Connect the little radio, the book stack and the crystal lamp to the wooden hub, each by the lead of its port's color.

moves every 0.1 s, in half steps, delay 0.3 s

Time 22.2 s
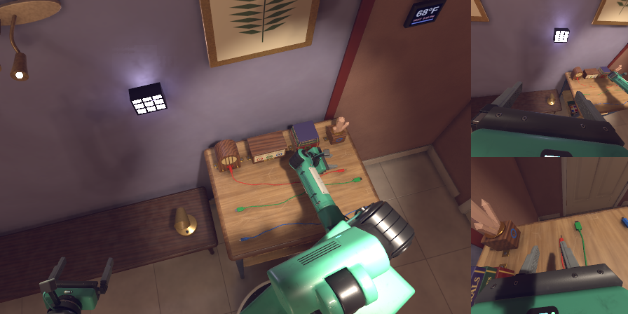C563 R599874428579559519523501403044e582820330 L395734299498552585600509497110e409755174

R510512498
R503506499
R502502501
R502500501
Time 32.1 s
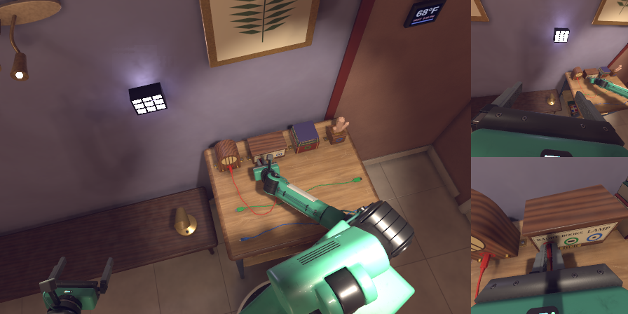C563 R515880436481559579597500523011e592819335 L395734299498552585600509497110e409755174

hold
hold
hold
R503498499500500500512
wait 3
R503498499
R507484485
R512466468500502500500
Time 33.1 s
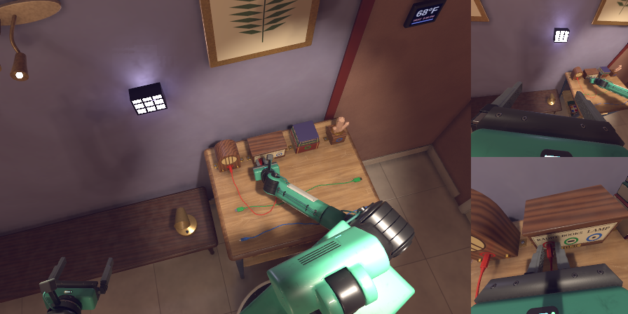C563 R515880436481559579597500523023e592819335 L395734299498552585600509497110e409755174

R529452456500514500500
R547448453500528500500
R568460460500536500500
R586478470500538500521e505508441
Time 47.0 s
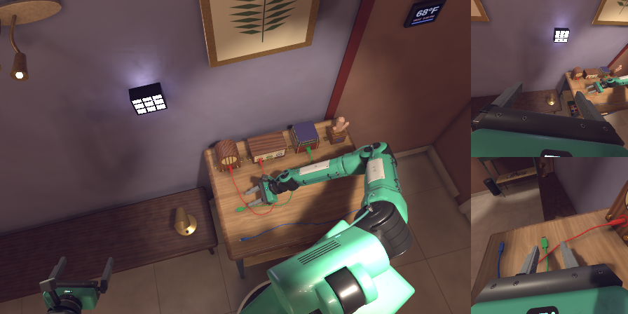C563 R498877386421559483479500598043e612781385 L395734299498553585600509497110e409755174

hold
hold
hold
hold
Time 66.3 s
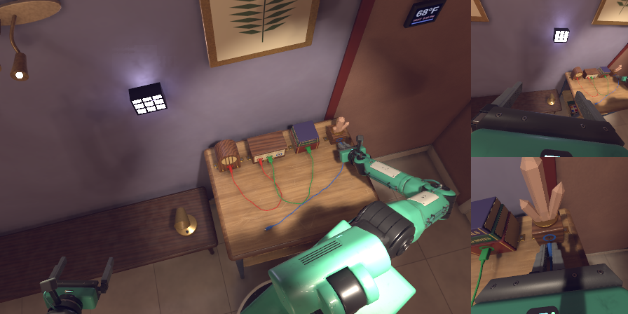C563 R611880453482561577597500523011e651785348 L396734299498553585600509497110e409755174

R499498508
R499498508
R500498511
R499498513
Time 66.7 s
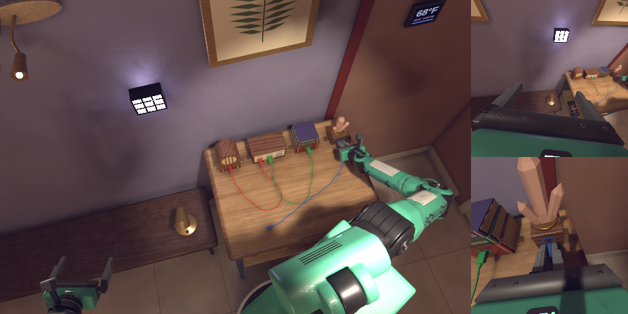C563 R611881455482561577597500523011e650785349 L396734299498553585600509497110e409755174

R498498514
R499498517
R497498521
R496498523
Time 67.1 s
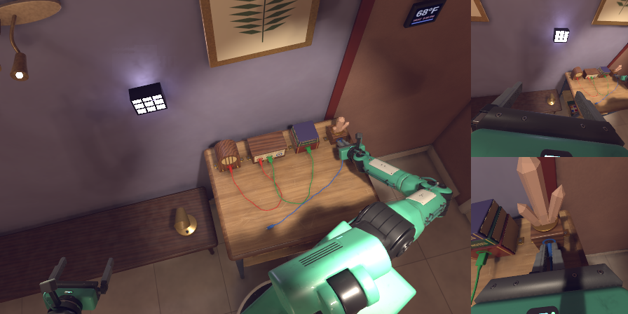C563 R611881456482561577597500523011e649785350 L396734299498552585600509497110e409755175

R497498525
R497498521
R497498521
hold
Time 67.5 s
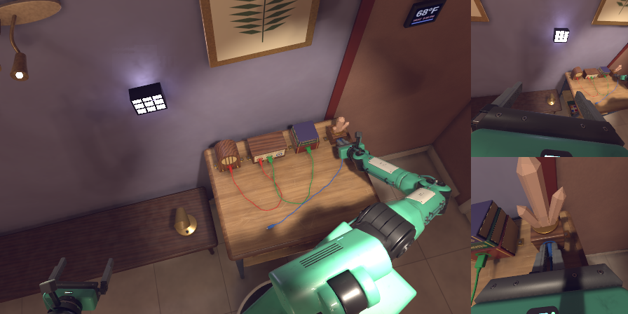C563 R611881457482562577597500523011e649784352 L396734299498552585600509497110e409755175

hold
hold
R499498513
R500498504
R500498500
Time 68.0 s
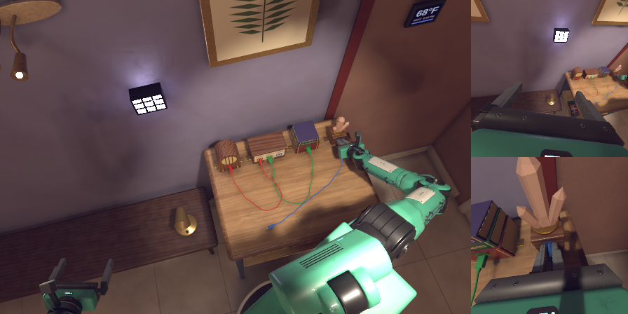C563 R611881457482562576597500523011e648784353 L396734298498552585600509497110e409755175

R502498496
hold
hold
hold
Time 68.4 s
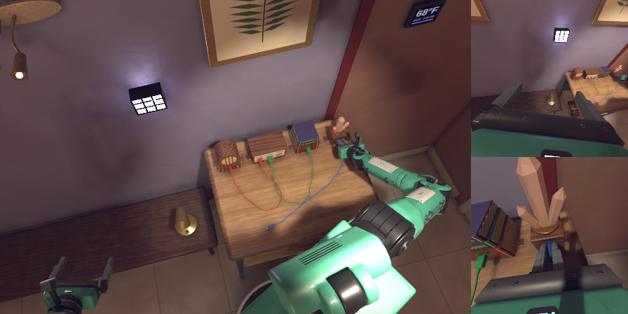C563 R611881457482561577597500523011e649784352 L396734299498553585600509497110e409755174

hold
R502498496501500498512
hold
hold
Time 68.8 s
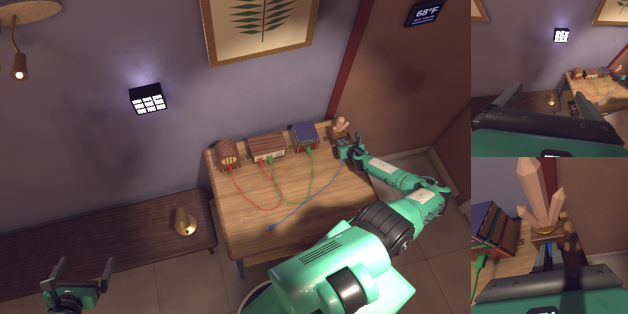C563 R611881457482561577597500523011e649785351 L396734299498553585600509497110e409755175

hold
R500496496
R503482484
R502464466500498500500
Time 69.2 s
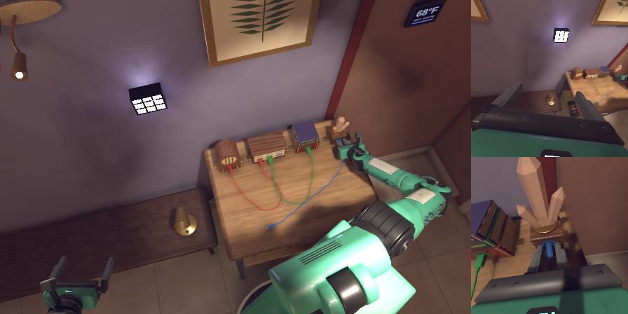C563 R611881457482561577597499523023e649785351 L396734299498553585600509497110e409755175

R492452444500484500500
R475450428499470502500
R457464419497462501500
R441480421496460498521
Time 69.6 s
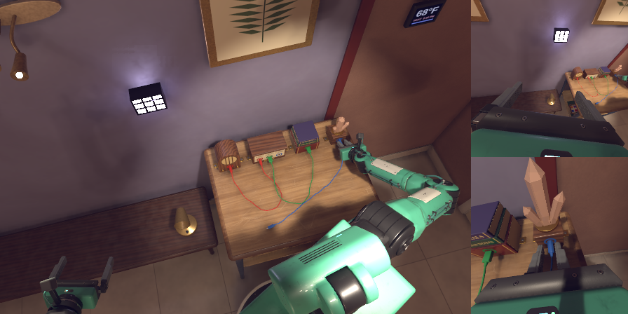C563 R611877454482561577597499523023e653781350 L396734299498553585600509497110e409755175

R431494425495458496500
R427500428495458498500
R428504426495460498500
R430504422495460496500
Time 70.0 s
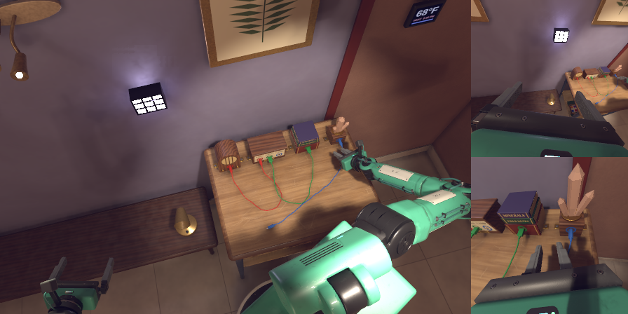C563 R602869436462563568587500549040e662772344 L396734299498552585600509497110e409755174

R430504422495460496500
R429504424495460496500
R429504424497460497500
R431502425499460497500
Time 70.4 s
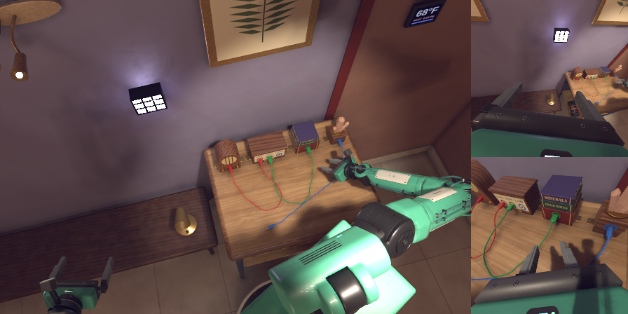C563 R588870423448566555572500569044e664769345 L396734299498553585600509497110e409755175

R431502423498460499500
R431502423499460502500
R433502424499460502500
R433502424500460504500
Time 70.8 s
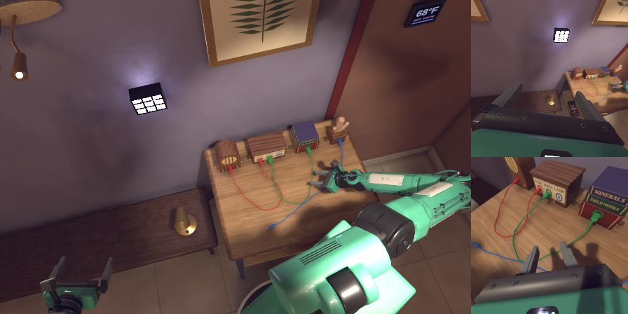C563 R571871406436568534546499589044e662767350 L396734299498553585600509497110e409755175

R432500428502460505500e480522511
R431502423499462506500e475528511
R432500426499462506500e473528512
R435502425499460508500e470534508
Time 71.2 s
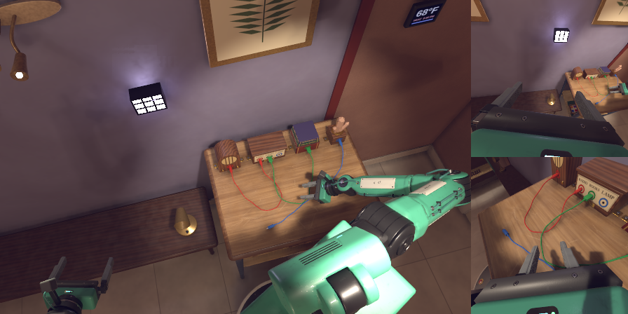C563 R559872392428567517523500597044e659770353 L396734299498553585600509497110e409755174

R435500425501460507500e466534511
R435502425499460506500e462536511
R437510426498460505500e453542512
R441520432498462504500e448548509
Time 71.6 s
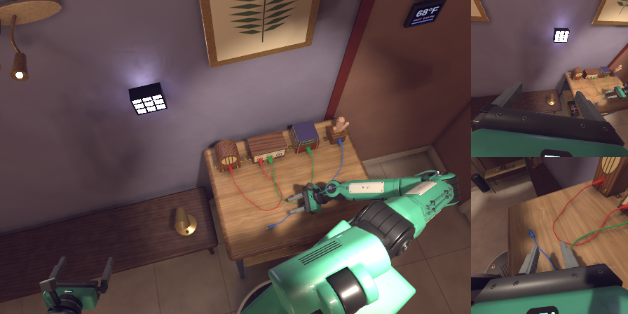C563 R544872377423564496495500600044e653776355 L396734299498553585600509497110e409755174

R453526448499470502500e452546505
R468528468500480500500e460536502
R485522485500490500500e474524499
R494514493e486512498
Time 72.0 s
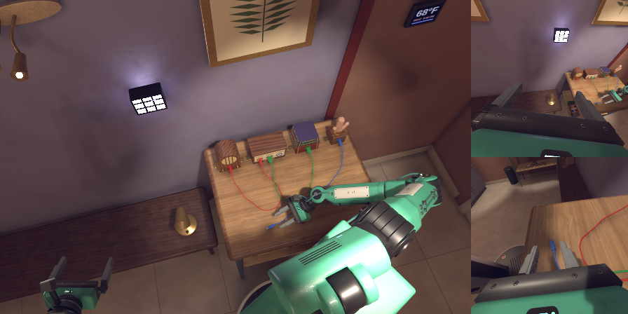C563 R529875360426561471464500593044e644785357 L396734299498553585600509497110e409755174

hold
hold
hold
R501500498
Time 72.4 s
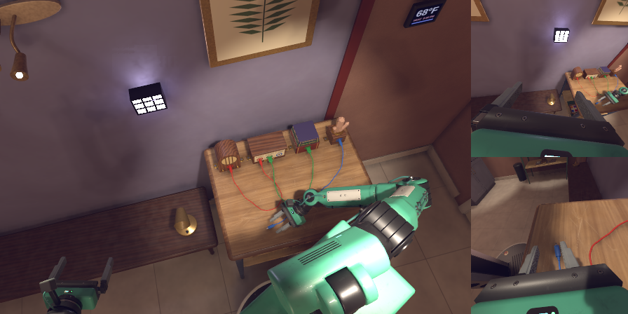C563 R526880357428561466458500591044e639791357 L395734299498553585600509497110e409755175

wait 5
R502500501
hold
hold
hold
R492514507500498500483
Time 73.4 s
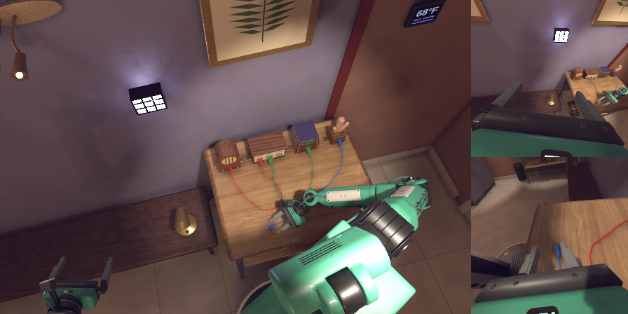C563 R526880357428561467458500591044e638791357 L396734299498552585600509497110e409755174

R484530512
R483536514
R490532508
R496522505
R500512500
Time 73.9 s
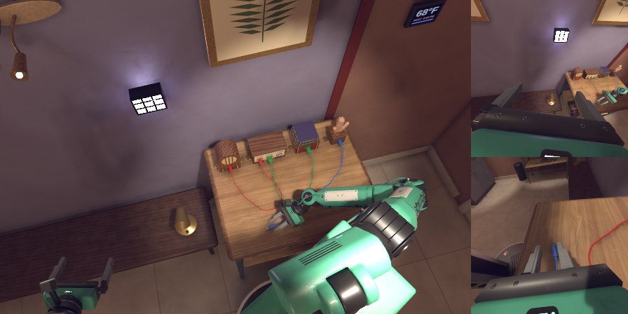C563 R524883358428561466457500590027e635793356 L396734299498552585600509497110e409755174

hold
hold
R502500501499500502473
hold
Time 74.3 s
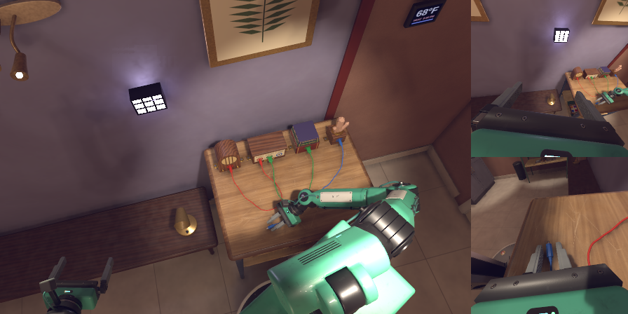C563 R522888359428561466457500590027e631797355 L395734299498553585600509497110e409755174

hold
R501498498
hold
hold
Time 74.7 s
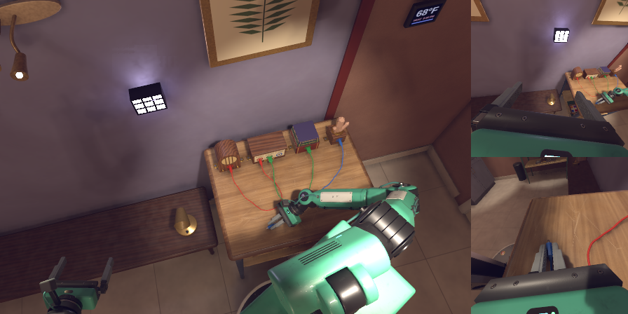C563 R522889360428560466457501590013e631797354 L396734299498553585600509497110e409755174

R501480498502502501500
R502460501500508500500
R503448508500520500500
R503444517499532502500
R505448528498538504500
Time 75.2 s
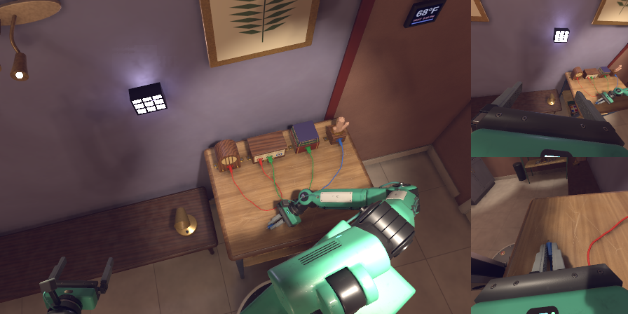C563 R522888360428560466457500590011e632797355 L396734299498552585600509497110e409755174

R508456541499540506500
R512470551499540506500
R513480559499540506500
R515488564501538507500
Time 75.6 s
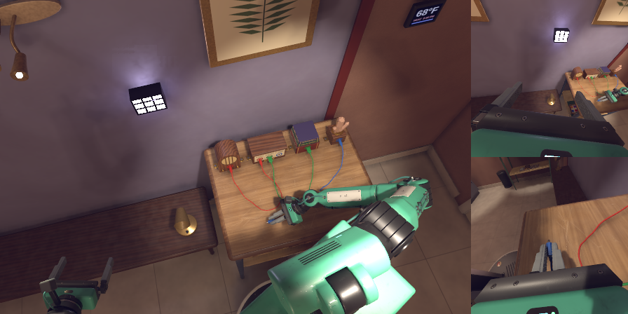C563 R522876363422560481476500597011e640790357 L396734299498552585600509497110e409755174

R516496562501538507500
R516498562501540507500
R517498565501540507500
R519498565502540505500
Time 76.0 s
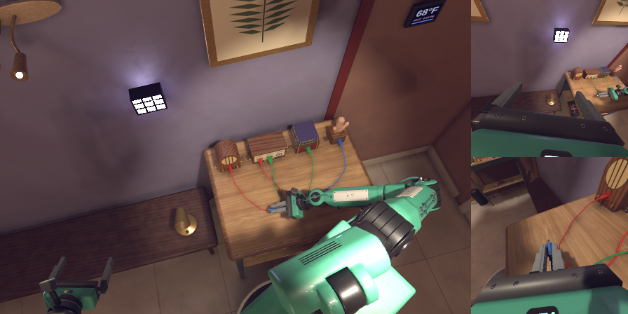C563 R524872374417556501501500600011e644788353 L396734299498552585600509497110e409755174

R520500564501540503500
R520500564500540500500
R522502563499540497500
R524500563499540497500
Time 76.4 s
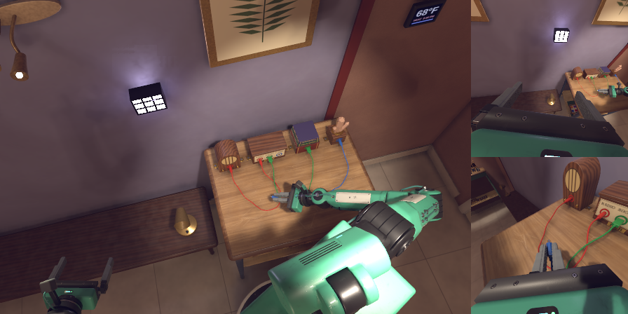C563 R528872389419552527532500595011e645791347 L396734299498552585600509497110e409755174

R523500561497540497500
R524500559496538494500
R524502559496538494500
R522504558495538496500
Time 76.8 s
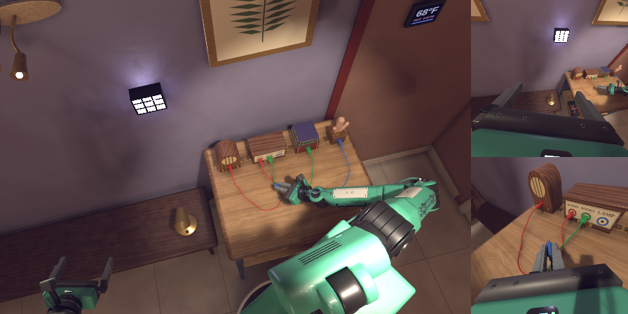C563 R532872402431553549558500581011e643788355 L395734299498553585600509497110e409755175

R520506559495540496500
R516508558495540496500
R514514557495540498500
R510518555496538498500
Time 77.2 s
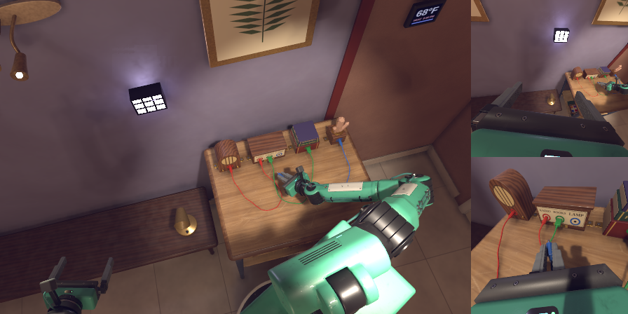C563 R536873415448556564578500562011e639788359 L396734299498553585600509497110e409755174

R507520553496538498500
R504520545498530499500
R500518535500520500500
R499512522
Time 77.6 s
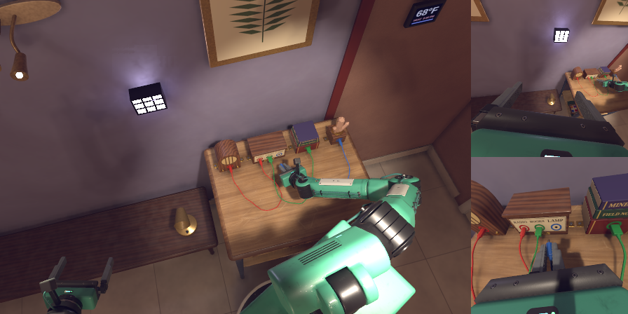C563 R539876427469560574592500538011e631794360 L396734299498553585600509497110e409755174

R501506512
R502502505500500500500
hold
hold
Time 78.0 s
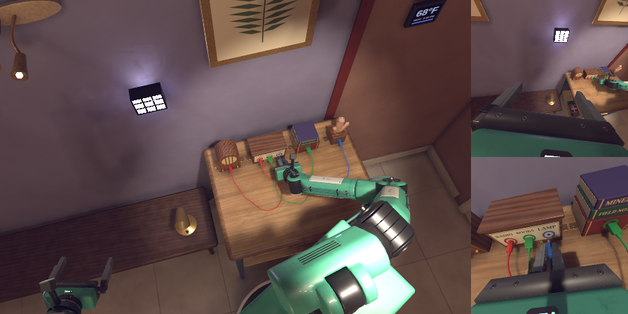C563 R539880435482560578597500523011e623799360 L395734299498553585600509497110e409755174

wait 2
R501498503
R502498505
R500496509
R500496509
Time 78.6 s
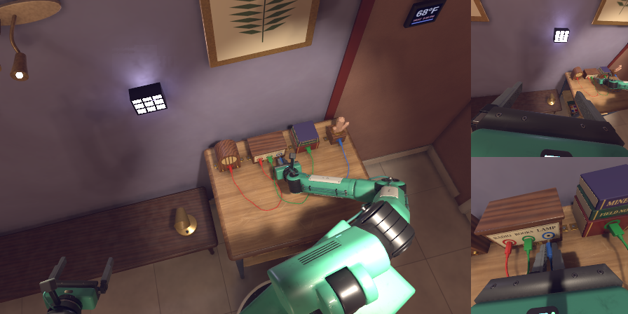C563 R539880436482560578597500523011e622799360 L396734299498553585600509497110e409755174

R500498511
R499498508
R499498508
R498498510
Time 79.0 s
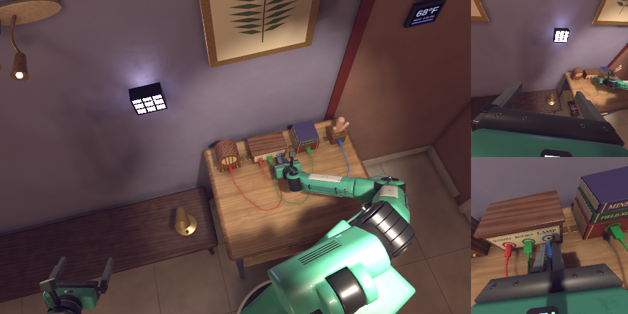C563 R538880438482560578597500523011e622799361 L396734299498553585600509497110e409755174

R500498511
R499498513
R497498516
R498498519
